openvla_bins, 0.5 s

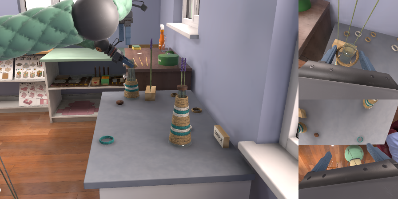R -106 -255 1214, -1 94 33, 31 31 -90, 110. L -107 -211 1702, 81 53 25, 8 33 -94, 68. Base. Camera 574, 0 -94 -33

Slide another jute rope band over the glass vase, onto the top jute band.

128 128 128 128 128 128 255 128 177 145 128 127 126 139 128 128 128
